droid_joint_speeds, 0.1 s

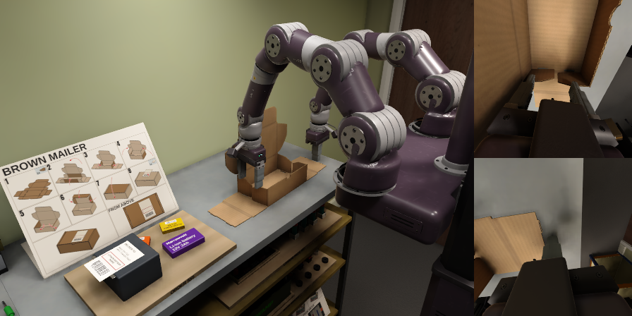R joints 10 52 31 73 -1 25 -11, 484 -263 12, 0 -1 -100, 5 -100 1, 0. L joints -9 40 29 84 0 26 -85, 473 123 78, 1 0 -100, -100 7 -1, 71. Torso joints 780. Base. Camera -253 846 682, 66 -60 -46, -69 -73 -3

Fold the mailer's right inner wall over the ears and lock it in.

[-0.10, -0.04, 0.03, 0.05, 0.00, -0.04, 0.10, 1.00, 0.00, 0.00, 0.00, 0.00, 0.00, 0.00, 0.00, 0.24, 0.000, 0.000, 0.000, 0.00]
